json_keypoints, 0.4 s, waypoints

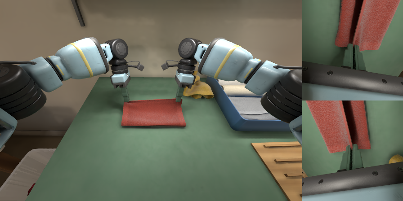R 592 -122 62, -30 12 -95, 95 -3 -31, 3. L 597 113 58, -31 -10 -94, -95 2 31, 3. Base. Head 0 45. Camera 223 0 420, 71 0 -71, 0 -100 0
{"right": {"points": [628.8, -136.5, 175.9, 581.5, -122.2, 66.0, 603.0, -122.8, 59.0]}, "left": {"points": [634.5, 125.0, 171.5, 586.0, 113.4, 61.7, 607.5, 113.0, 54.6]}, "base": [0.0, 0.0, 0.000], "head": [0.000, 0.786]}

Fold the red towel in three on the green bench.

{"right": {"points": [648.2, -136.9, 153.9, 597.7, -123.0, 45.4, 617.8, -123.5, 38.0]}, "left": {"points": [653.4, 124.9, 150.6, 600.9, 113.7, 42.6, 623.4, 113.4, 34.4]}, "base": [0.1, 0.0, 0.000], "head": [0.000, 0.783]}
